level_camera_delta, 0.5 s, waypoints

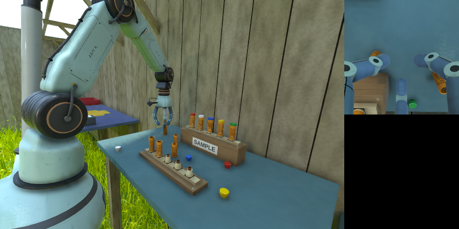R -39 233 802, 0 100 -1, -19 1 98, 39, tips 0 -27 146, 24 14 147, -24 13 147. Base. Camera 346, 1 22 97, 100 -2 0

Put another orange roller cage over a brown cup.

R504525624501500500500t500500500i500500500m500500500
